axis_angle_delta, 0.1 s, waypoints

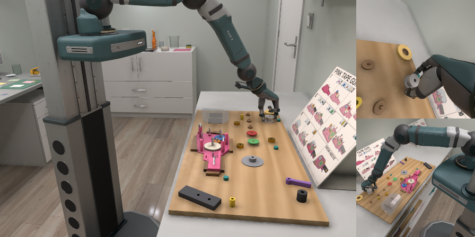R 606 381 35, 12 -11 -99, 69 72 0, 28, tips 15 17 124, 15 77 126, 6 44 74. Base. Camera 771 -843 493, -41 84 -36, 90 43 -3

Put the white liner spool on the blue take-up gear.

position: 0.0 0.0 0.1; rotation: 0.24 0.36 -0.90 0.8; gripper: 2.7; thumb: 0.0 0.2 0.0; index: 0.0 -0.2 0.0; middle: 0.0 0.0 0.0
base: 0.0 0.0 -0.1
